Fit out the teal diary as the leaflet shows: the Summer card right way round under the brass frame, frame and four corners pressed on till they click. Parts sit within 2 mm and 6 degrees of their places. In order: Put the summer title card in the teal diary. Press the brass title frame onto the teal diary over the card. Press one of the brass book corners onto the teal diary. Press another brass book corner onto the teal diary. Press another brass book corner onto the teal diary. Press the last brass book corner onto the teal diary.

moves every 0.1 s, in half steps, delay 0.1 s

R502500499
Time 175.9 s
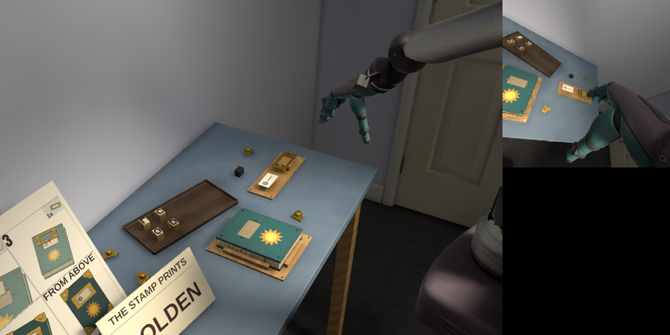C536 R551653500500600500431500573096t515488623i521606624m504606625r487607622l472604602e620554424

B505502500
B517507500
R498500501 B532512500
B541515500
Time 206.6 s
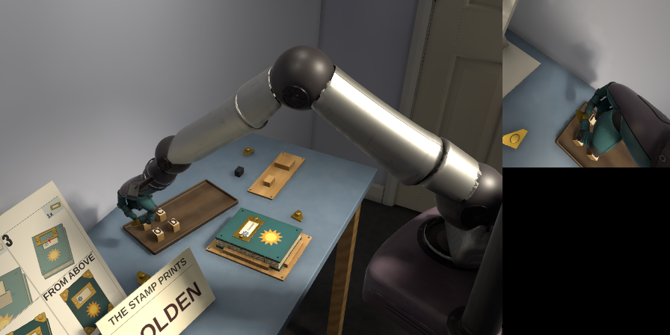C536 R440702480501600497414503551002t517534606i519558608m506544564r490541557l478541552e523591439

R668498562491508496500t501506497m500501499l500501499
R665498562492508495500
R660498560492508495500
R652500556493508497500
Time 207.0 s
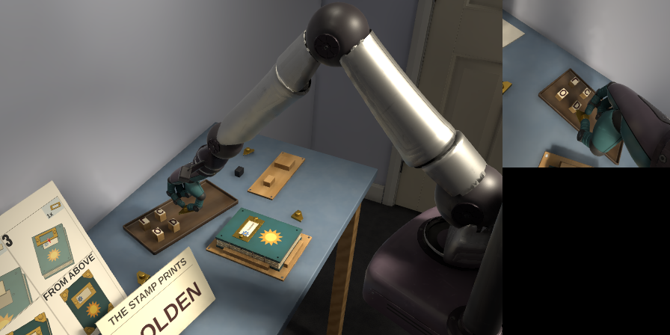C536 R466702490503600492417507555002t518534606i518558608m506545563r490542556l478542551e538580454

R636508551492508498500
R616516542
R584530531495504499500
R554536519
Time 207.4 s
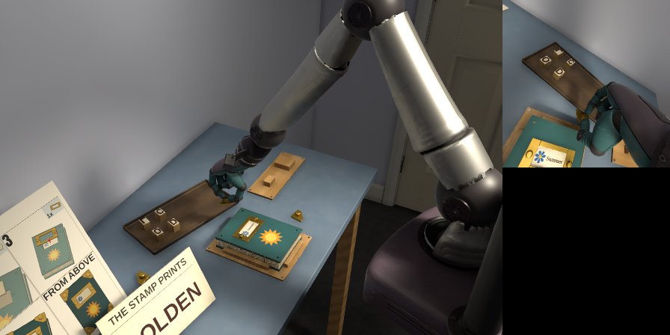C536 R488703499504599488420510559002t518534606i518558608m506545563r490542556l478542551e553576467

R527532510
hold
hold
hold
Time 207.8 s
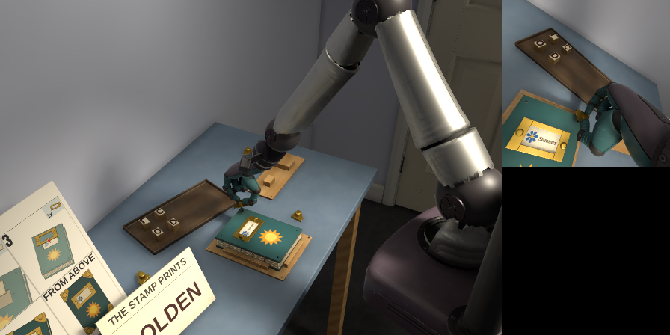C536 R495708501504599487420511559002t518534606i518558608m506545563r490542556l478542551e556578473

hold
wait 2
R501504502496498498500
R502510503492496498500
R502514503
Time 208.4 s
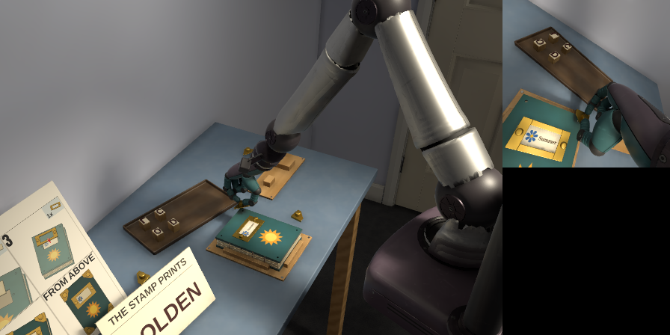C536 R495709501504599486420512559002t518534606i518558608m506545563r490542556l478542551e556578474

R501512502
R502506496
R503504493
R505502492503500501500
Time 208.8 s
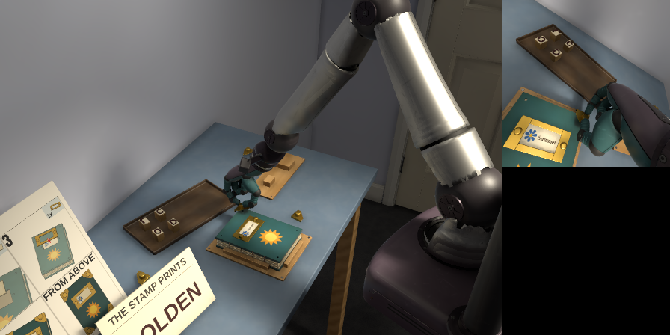C536 R495711501505598483419514557002t518534606i518558608m506545563r490542556l478542551e557580477

R505504490504500502500
R505504490508500502500
R505504490514500503500
R504506491516500504500
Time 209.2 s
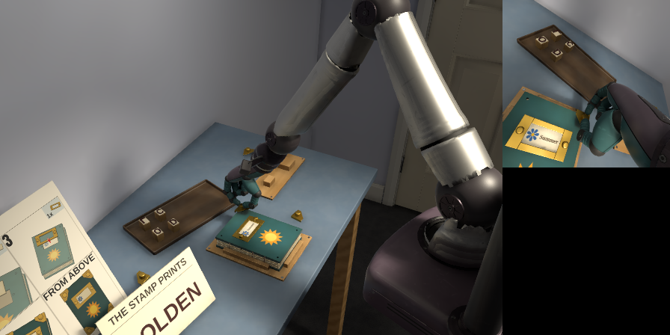C536 R495711501504599485419512558002t518534606i518558608m506545563r490542556l478542551e557580476

R504506491519500505500
R505508492519500505500
R505508492516498504500
R506508494511498503500
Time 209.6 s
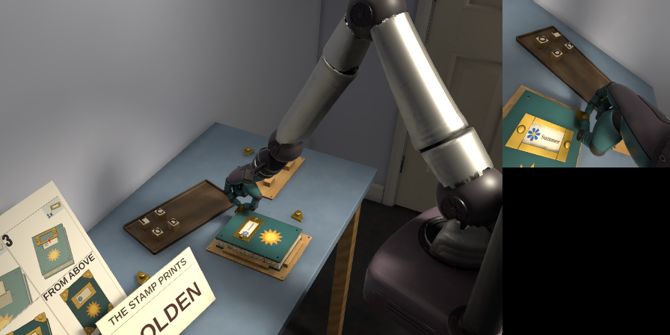C536 R495711500502600495419504559002t518534606i518558607m506545563r490542556l478542551e554579472

hold
hold
hold
R503508498
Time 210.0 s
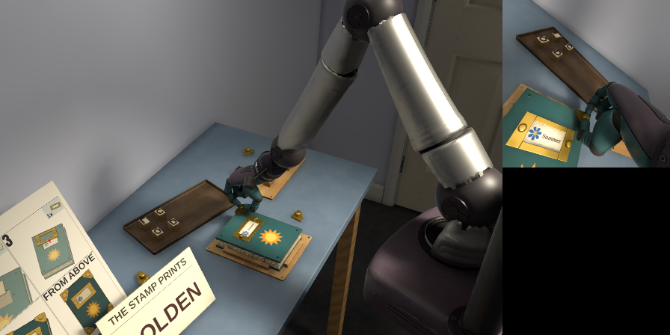C536 R495711500500600500419500558002t518534605i518558607m506545563r490542556l478542551e552579471

hold
Rt499505498r499501500
R504504500
R503500501
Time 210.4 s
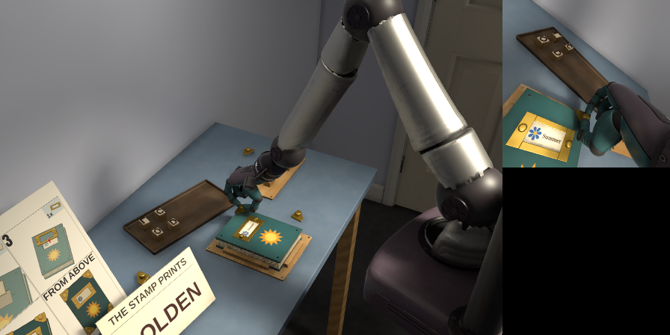C536 R495711500500600500419500558002t518534605i518558607m506545563r490542556l478542551e552579471

R503496501
R501492502497500499500
R500488507486500497500
R498484513474500492500
